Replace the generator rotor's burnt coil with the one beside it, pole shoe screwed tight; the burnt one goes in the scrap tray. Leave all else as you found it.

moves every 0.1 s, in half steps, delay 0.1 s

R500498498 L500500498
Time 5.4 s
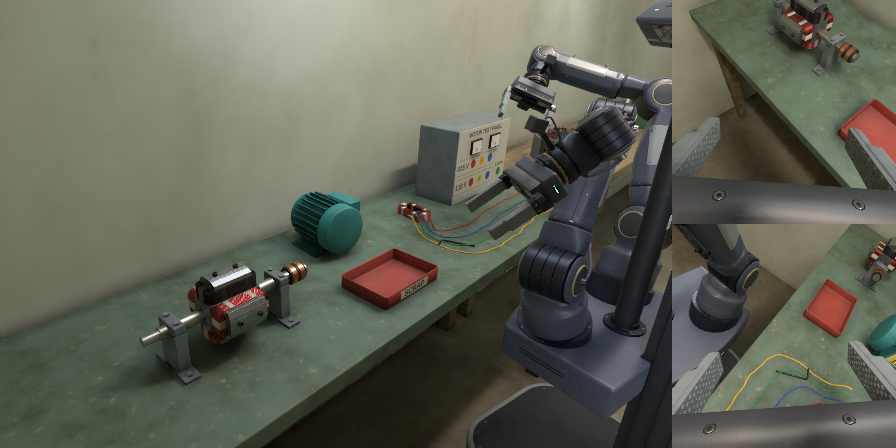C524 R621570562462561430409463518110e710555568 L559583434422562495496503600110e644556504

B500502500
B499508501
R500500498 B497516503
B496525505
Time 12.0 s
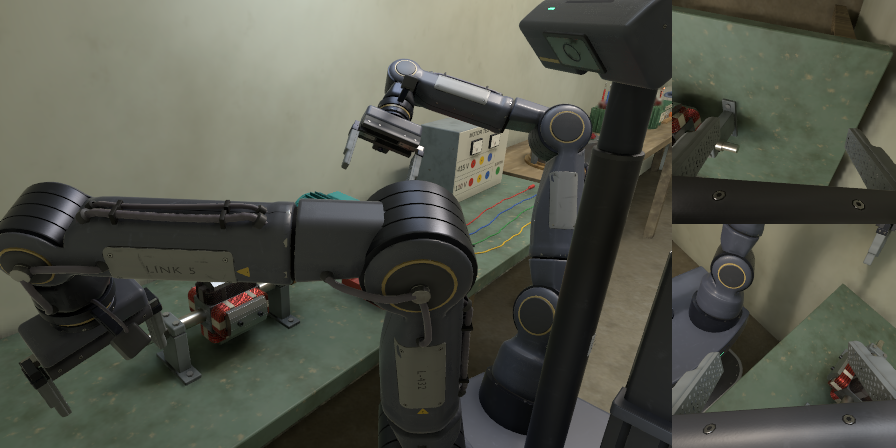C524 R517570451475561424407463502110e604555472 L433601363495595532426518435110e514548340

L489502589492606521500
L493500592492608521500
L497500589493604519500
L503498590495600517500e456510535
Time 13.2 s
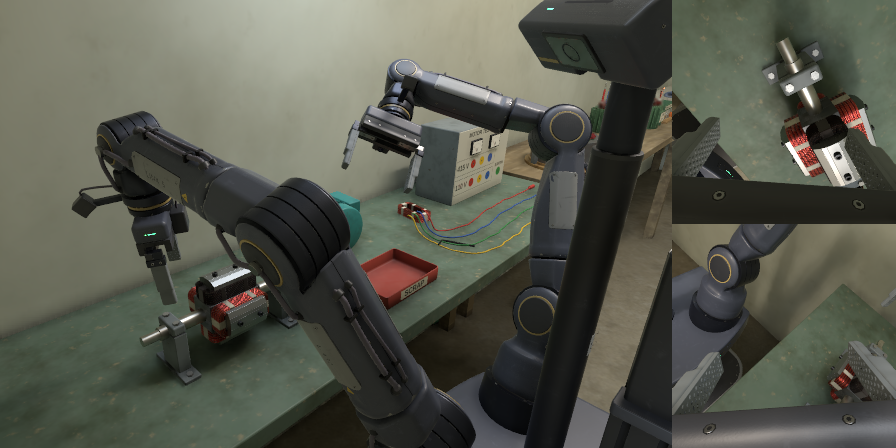C524 R517570451475561424407463502110e604555472 L434601417507599510485491598110e488554360

L530496562499566508500e491506541
L531496558499560506500e493506539
L530496552497556506500e496506538
L529496547497552506500e498506536
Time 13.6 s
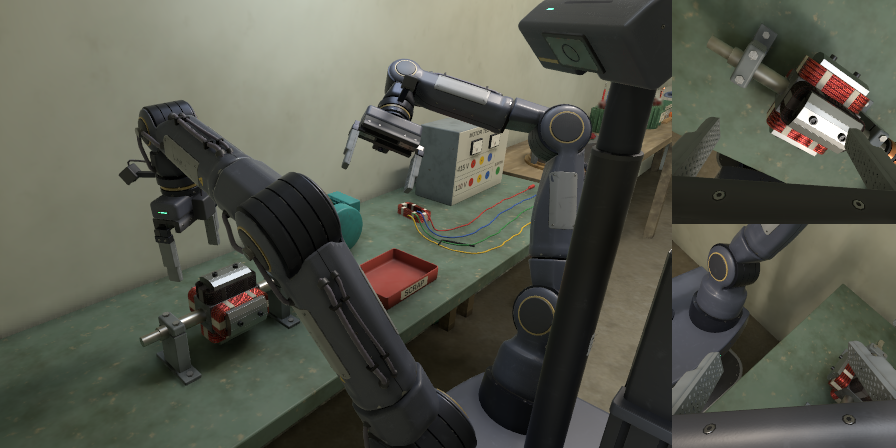C524 R517570451475561424407463502110e604555472 L440600431505600505534494594110e486555368

L528496541497546506500
L526496537499540504500
L523496532499534504500
L520496526499528504500
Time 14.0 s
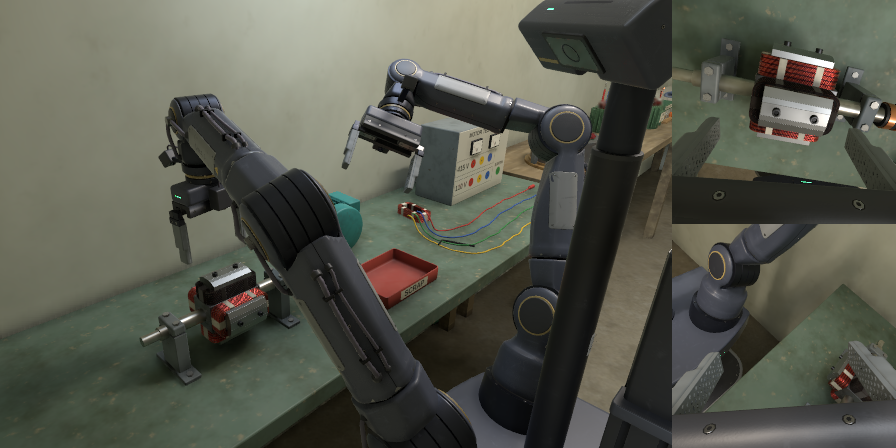C524 R517570451475560424407463502110e604555472 L446600441502600501564498577110e486556375

L517498519498524502500
L512498514498516502500
L507498509500510502500
L506498503
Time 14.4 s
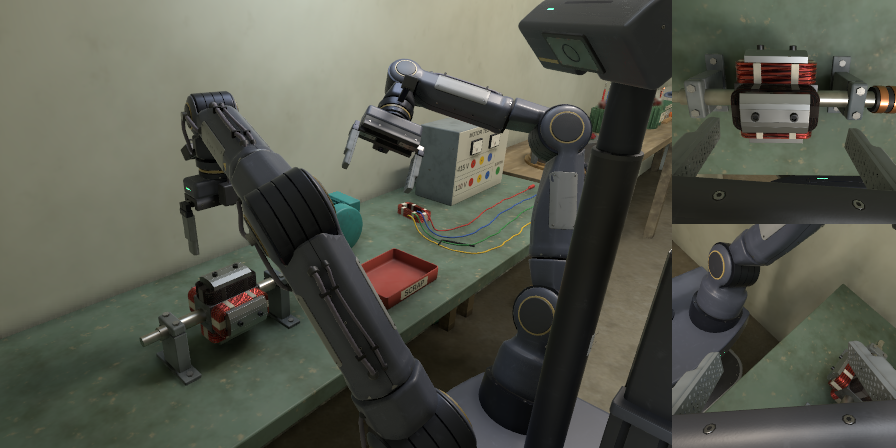C524 R517570451475560424407463502110e604555472 L449599445500600500576500565110e486557378

L502500498500502500500
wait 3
L502498498
L503498496
hold
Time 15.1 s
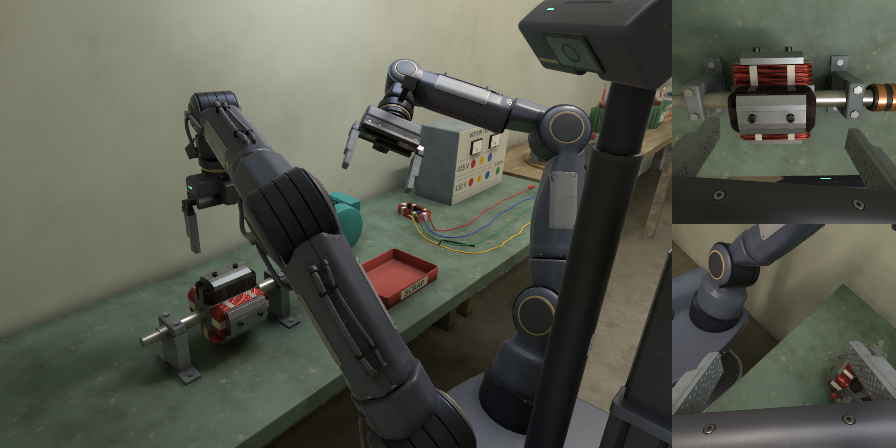C524 R517570451475560424407463502110e604555472 L449599446500600500578500563110e486557379

hold
L502498498
hold
L502498498500500500460
L504508499500502500460
L508520499500504500460
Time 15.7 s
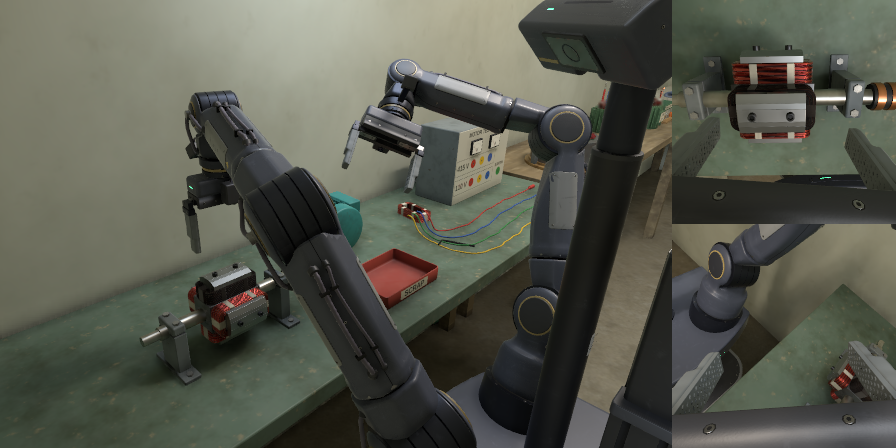C524 R517570451475560424407463502110e604555472 L450599446500600500578500563110e486557378

L512532498502504500500
L512536498502504500500
L510534500500504500460
L506530499500504500460
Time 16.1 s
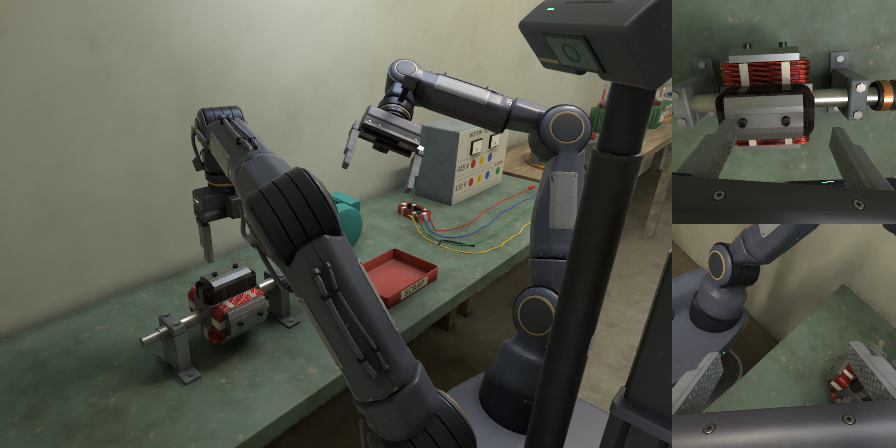C524 R517570451475560424407463502110e604555472 L452606446500600500580500560074e486556376

L502526498500504500460
L500522498500504500467e504498501
L500514498
hold
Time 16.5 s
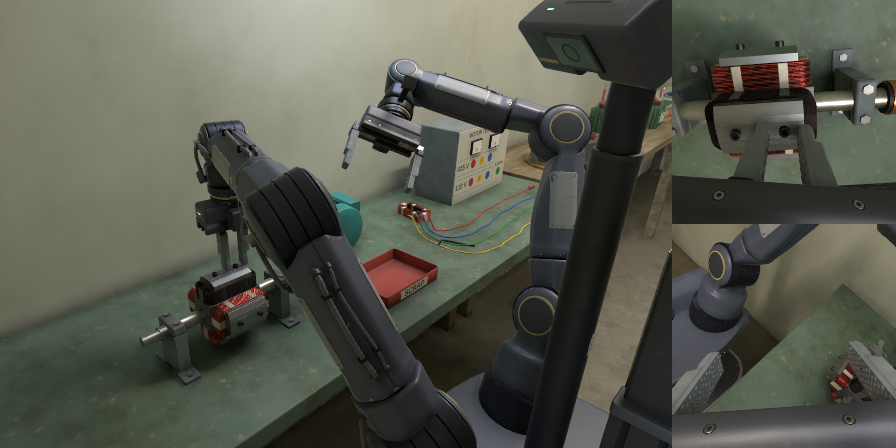C524 R517570451475560424407463502110e604555472 L452612446500600500582500558020e486556375

hold
L502498500
L502498500500502500480
hold
hold
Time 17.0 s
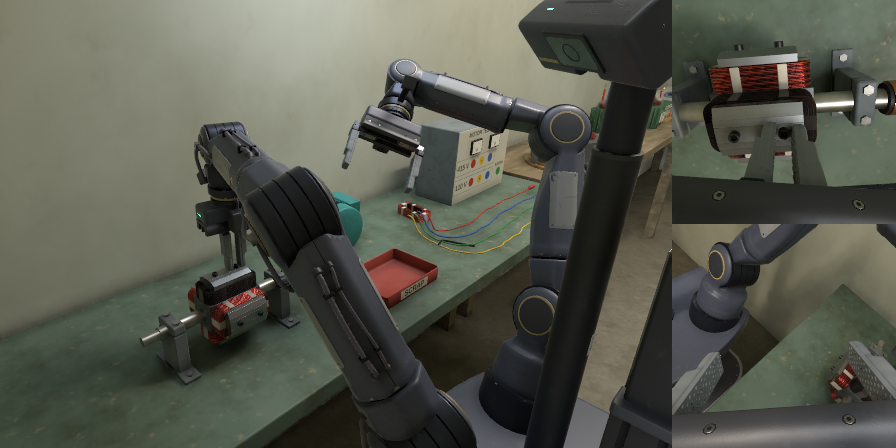C524 R517570451475560424407463502110e604555472 L452612446500600500582500557009e487556376

hold
L502498498502494500500
L502498498502456500500
L502498498500412500500
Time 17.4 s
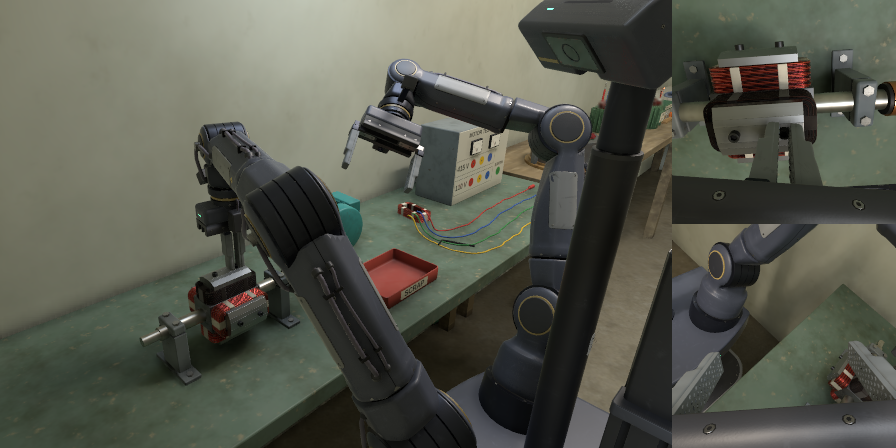C524 R517570451475560424407463502110e604555472 L452612446500600501579500561008e487556375

L502500498498386500500
L502500498500380500500
L502500498500382500500
L502500498500380498500
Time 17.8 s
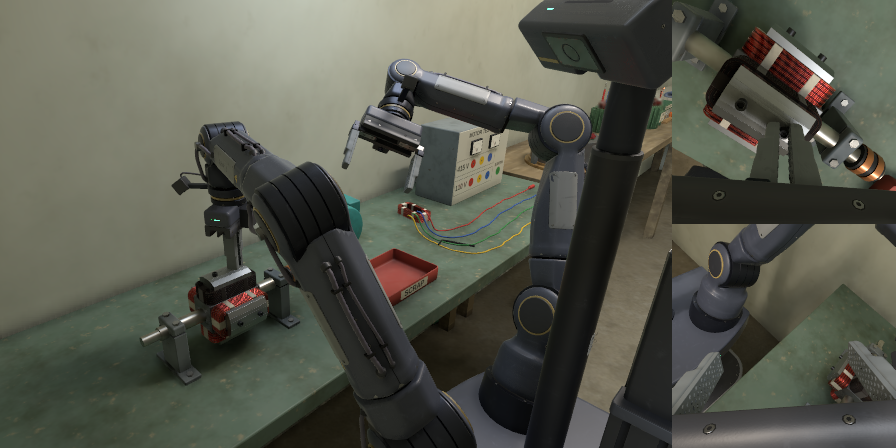C524 R517570451475560424407463502110e604555472 L452612446500600500512500599008e489555376

L502500498500382498500
L502500498500380500500
L502500498500378500500
L502500498500380500500
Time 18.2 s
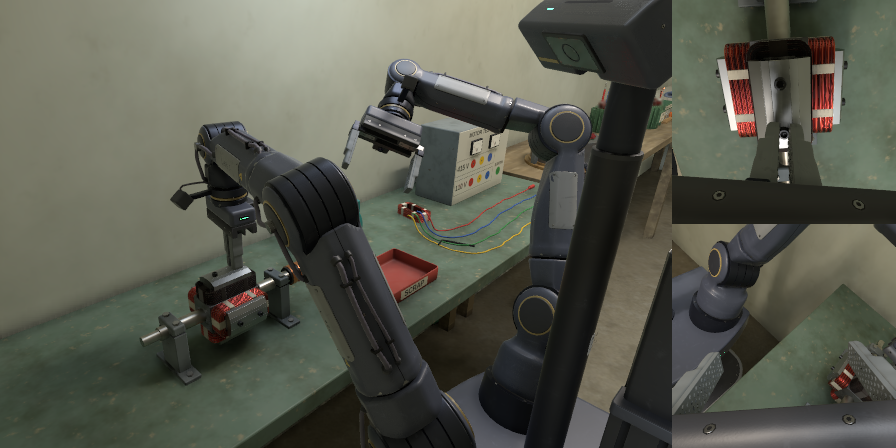C524 R517570451475560424407463502110e604555472 L452612446500600500433500574008e492554378

L502500498500382500500
L502500498500380500500
L502498498500382498500e519496517
L502498498500380498500
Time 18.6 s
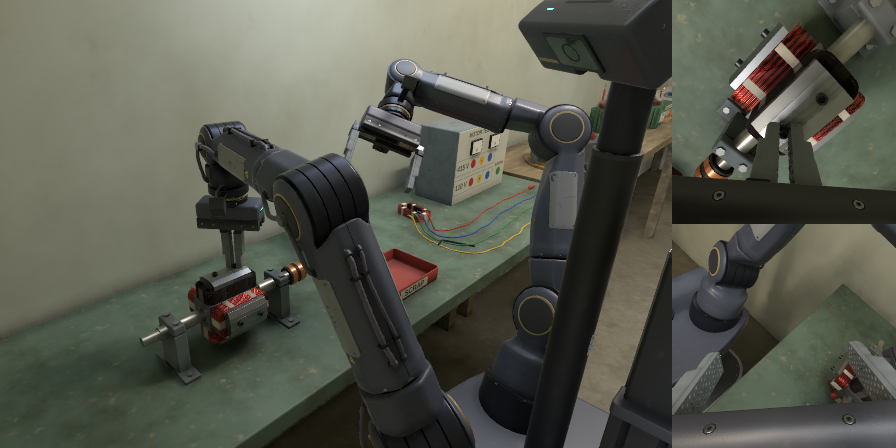C524 R517570451475560424407463502110e604555472 L452612446500600500400500498008e495553379

L502498498500380500500
L502498498500378500500
L502498498500382500500
L502498498500380500500
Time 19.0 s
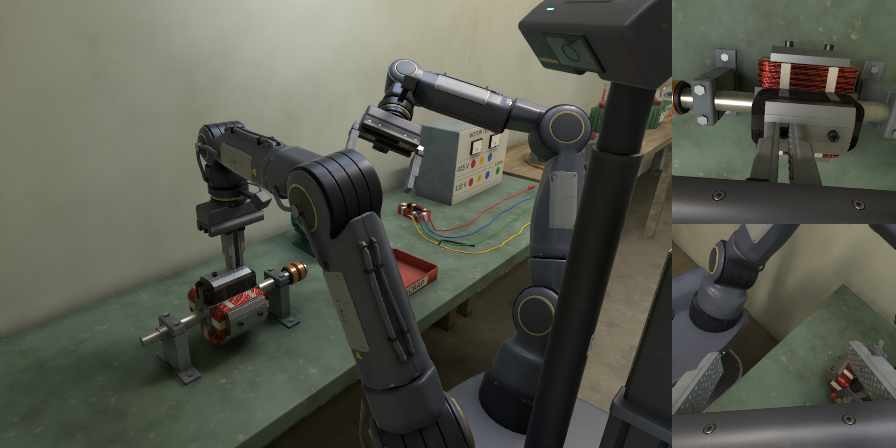C524 R517570451475560424407463502110e604555472 L452612446500600500436500423008e499552382

L502498498500380498500
L502498498500382498500
L502498498500382500500
L502498498500380500500
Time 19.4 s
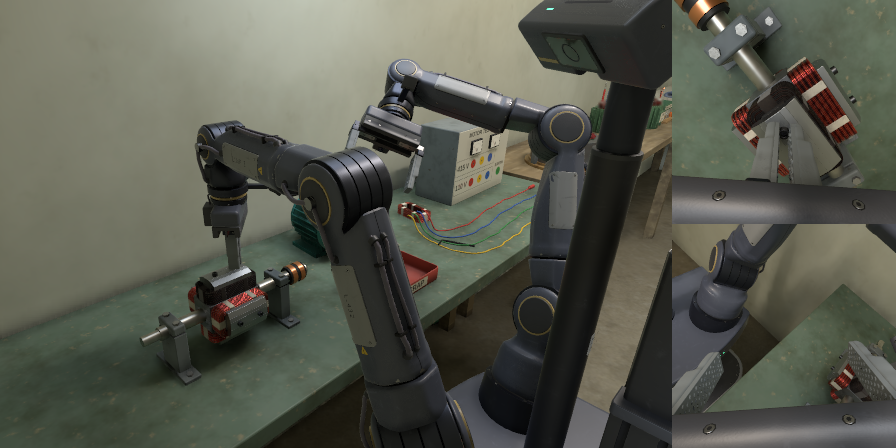C524 R517570451475560424407463502110e604555472 L452612446500600500516500401008e502552385

L502498498500380500500
L502498498500380500500e524502526
L502498498500380500500
L502498498500382500500
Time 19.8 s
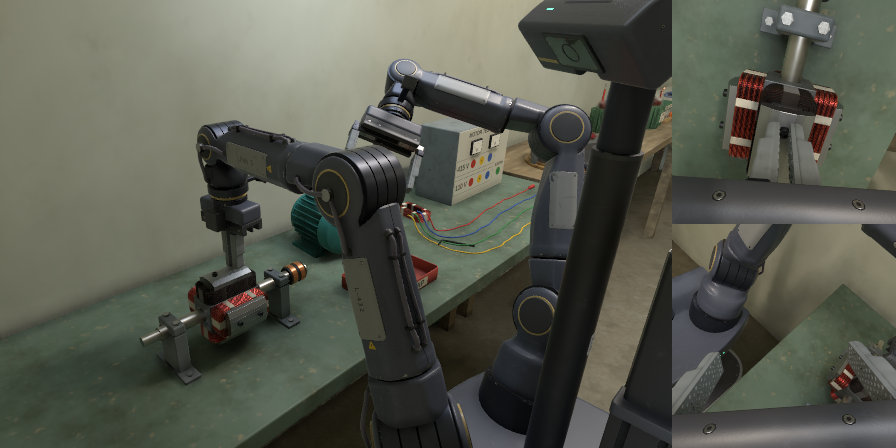C524 R517570451475560424407463502110e604555472 L452612446500600500586500448008e506551389

L502498498500382500500
L502498498500382500500
L502498498500380500500
L502498498500386500510e525512535
